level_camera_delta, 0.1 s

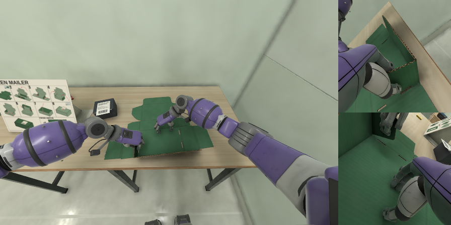R -26 554 378, 0 100 1, -99 0 -15, 46, tips 16 15 124, 24 76 125, 7 75 125, -10 41 63. L -159 522 260, -1 99 14, -100 0 -9, 0, tips 14 -38 124, 24 -51 126, 6 -52 124, -10 -40 64. Base. Camera 571, 0 73 69, 100 0 0

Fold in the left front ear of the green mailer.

R503515497499500500497t499503500i501500500m500501501r500500499 L500513502500500500501t503483493i496512495m499507496r500500497
